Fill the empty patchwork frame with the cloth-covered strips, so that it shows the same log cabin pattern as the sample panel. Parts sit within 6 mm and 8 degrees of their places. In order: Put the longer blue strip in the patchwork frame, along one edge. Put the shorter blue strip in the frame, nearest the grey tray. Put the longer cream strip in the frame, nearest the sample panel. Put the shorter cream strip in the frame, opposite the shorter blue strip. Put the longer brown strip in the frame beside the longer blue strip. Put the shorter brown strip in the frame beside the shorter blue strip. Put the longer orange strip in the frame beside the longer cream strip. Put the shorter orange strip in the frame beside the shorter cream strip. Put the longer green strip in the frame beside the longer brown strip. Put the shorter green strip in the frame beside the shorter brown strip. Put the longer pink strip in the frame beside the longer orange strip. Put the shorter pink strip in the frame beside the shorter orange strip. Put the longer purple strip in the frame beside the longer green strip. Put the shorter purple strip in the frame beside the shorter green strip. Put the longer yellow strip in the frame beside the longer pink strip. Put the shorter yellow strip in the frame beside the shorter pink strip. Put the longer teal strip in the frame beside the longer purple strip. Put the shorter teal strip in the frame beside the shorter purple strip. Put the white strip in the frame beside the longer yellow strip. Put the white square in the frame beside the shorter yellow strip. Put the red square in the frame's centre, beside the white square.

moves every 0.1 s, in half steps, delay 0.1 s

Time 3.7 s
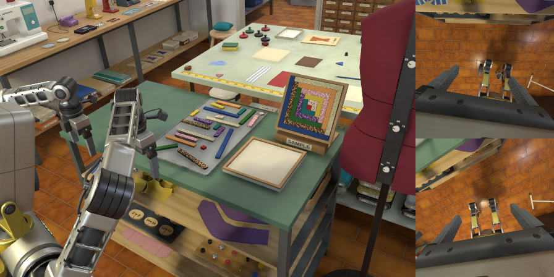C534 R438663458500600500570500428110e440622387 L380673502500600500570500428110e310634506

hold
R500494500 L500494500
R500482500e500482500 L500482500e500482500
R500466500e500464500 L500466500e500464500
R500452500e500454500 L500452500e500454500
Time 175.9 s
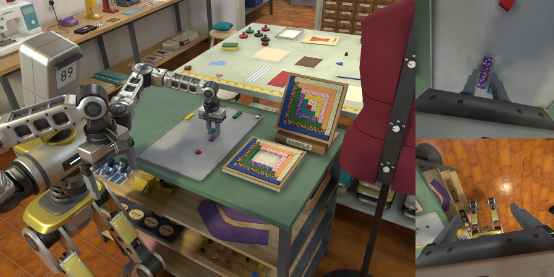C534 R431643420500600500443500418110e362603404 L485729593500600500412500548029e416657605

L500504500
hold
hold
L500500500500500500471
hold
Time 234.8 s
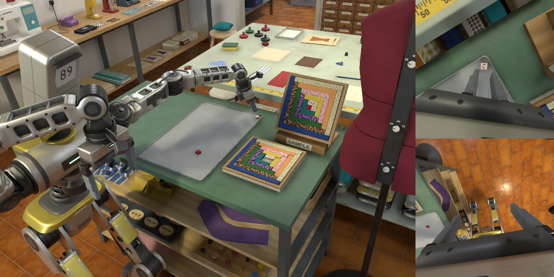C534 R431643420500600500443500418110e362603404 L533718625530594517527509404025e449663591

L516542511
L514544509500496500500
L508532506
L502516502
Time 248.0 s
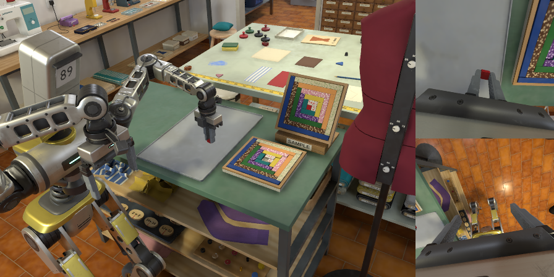C534 R431643420500600500443500418110e362603404 L485713559500600500572500430018e424647601

L596498468500490500500
L596498468500490498500
L598496466502490498500
L598496466502490498500
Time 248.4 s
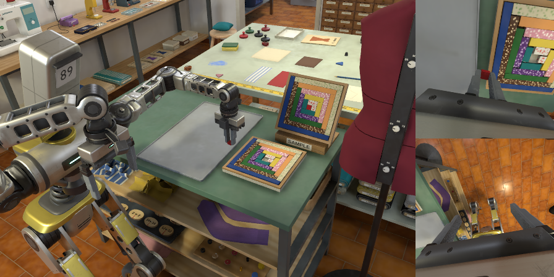C534 R431643420500600500443500418110e362603404 L505712552499600500577500436018e444658594

L598496468500490498500e579554430
L598496468500490498500e572544419
L596494468502492496500e568526413
L579498474502492498500e554512420
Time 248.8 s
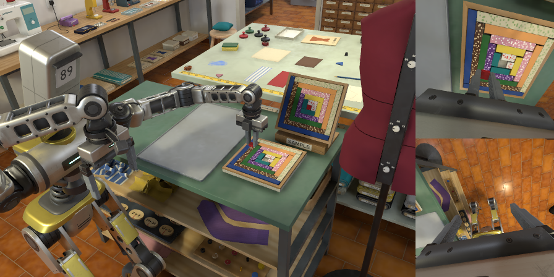C534 R431643420500600500443500418110e362603404 L525712545499600499581500442018e461671579

L561496481e537504436
L532498491
L512498499
hold
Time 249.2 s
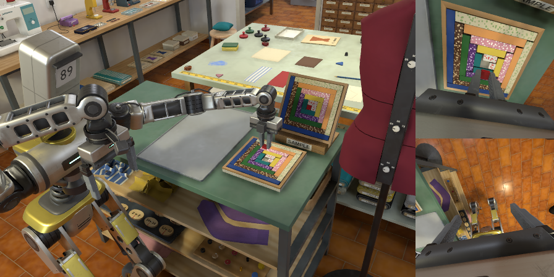C534 R431643419500600500443500418110e362603404 L536711542499600500583501444018e470673565

L502498502500498498500
hold
hold
hold
L500540500
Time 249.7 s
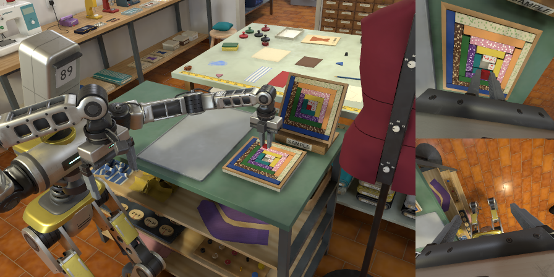C534 R431643420500600500443500418110e362603403 L536711542500600500583500445018e470672566

L498574498
L498574500
L500550500
L500526500
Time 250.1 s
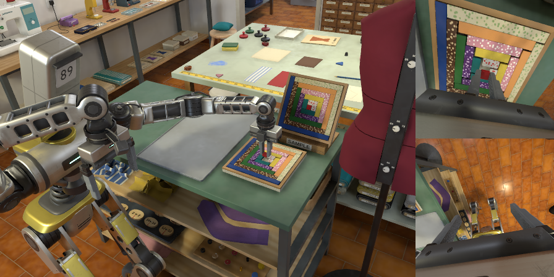C534 R431643420500600500443500418110e362603403 L536722542500600500583500445018e469676567

L500512498
L500504500
hold
hold
